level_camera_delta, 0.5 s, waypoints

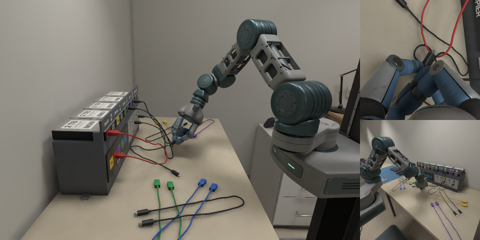R 2 372 820, -45 80 -40, -66 0 75, 0, tips 0 -4 154, -23 0 95, 0 11 154, 16 0 125. Base. Camera 434, 1 33 95, 100 -3 0

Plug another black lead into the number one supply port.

R500503541499552503500t500510494i499500503m500490494r504500495 B500500500
